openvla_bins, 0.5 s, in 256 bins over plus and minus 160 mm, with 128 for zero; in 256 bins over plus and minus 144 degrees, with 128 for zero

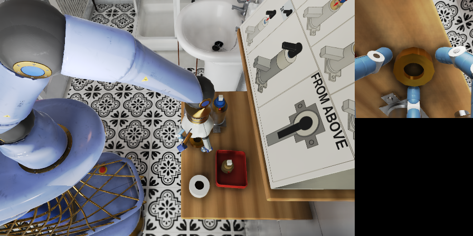R 64 68 733, 7 51 86, -50 -73 47, 60, tips 0 -38 147, 33 19 147, -33 19 147. Camera 1486, -3 -50 -86

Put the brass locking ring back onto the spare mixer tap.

128 127 126 128 128 128 53 128 141 124 113 120 122 143 120 122
